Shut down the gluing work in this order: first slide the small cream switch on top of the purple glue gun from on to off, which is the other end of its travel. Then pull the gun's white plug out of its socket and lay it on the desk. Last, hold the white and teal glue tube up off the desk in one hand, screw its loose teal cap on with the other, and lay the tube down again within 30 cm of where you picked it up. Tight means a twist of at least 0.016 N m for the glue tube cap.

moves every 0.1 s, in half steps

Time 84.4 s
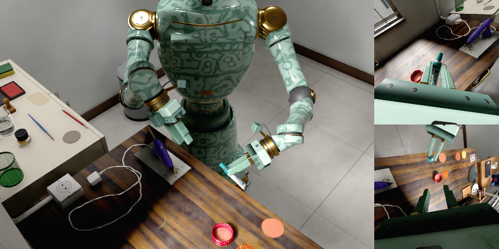C545 R491691433552579468559440446035e446701496 L521727434415546474500550587020e597721513

R453478499486478509500e457480497 L478528516505512465500
R465484501e464482499 L478526518507512464500
R477490501e475488500 L478526518507514464500
L478526518508516466500
R498498501 L478526518508516468500
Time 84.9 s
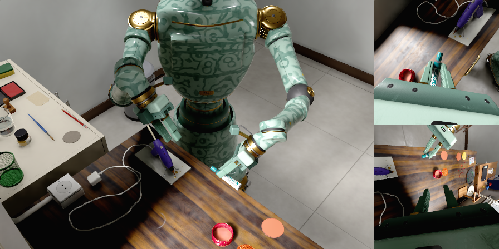C545 R484688432551579468565439453035e438698496 L516734438432572487526540588020e592713506

L479524520508516468500
R501498502 L481524519510518467500
L481524519510518467500
L480524517510518467500
L481522519508518468500
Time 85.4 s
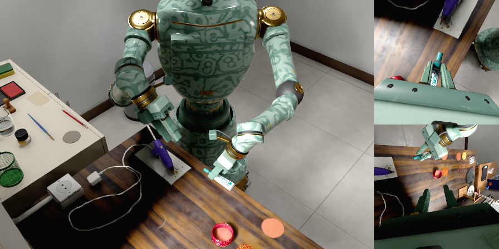C545 R484688432551579468564439453035e438697496 L511741442455589504549521585020e580704499

L481522519508518468500
L480524517509516470500
L484526514508514474500
L489532512506512479500
L494536508504508486500
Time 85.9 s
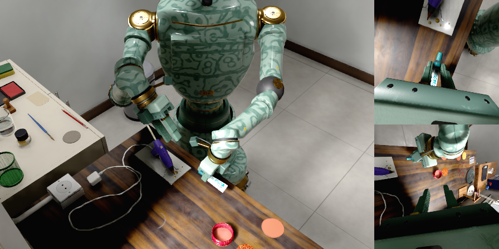C545 R484688432551579468564439453035e438697496 L507749446479597515563502578020e562697497

L496540506502504493500
L499538503
L499536503499500498500
L500526500
hold
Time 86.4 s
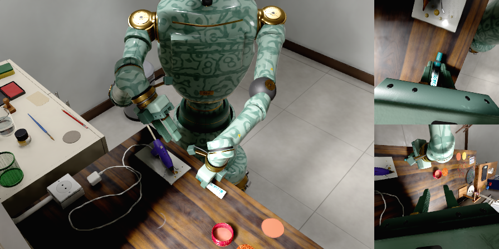C545 R484688432551579468564439453035e438697496 L507758446481597516563500577020e556699499

hold
hold
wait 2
L501500502
L501502502500500500526
hold
